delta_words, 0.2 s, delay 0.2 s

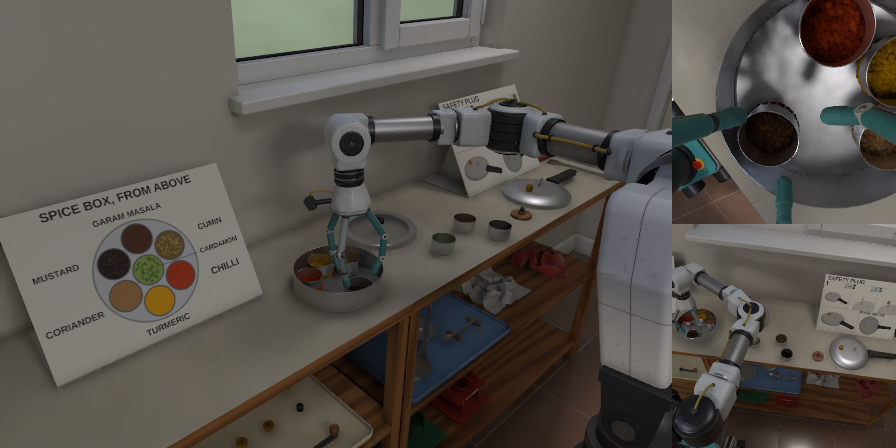R 38 597 930, 5 100 -7, 32 5 95, 72, tips 0 -43 199, 36 21 199, -37 22 200. Base. Camera 656, 0 46 89, 100 0 0

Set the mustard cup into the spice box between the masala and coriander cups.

R right 58 up 50 away 44 cw 2 tipright 1 open 8t500496500i504502500m497502499 B500500500
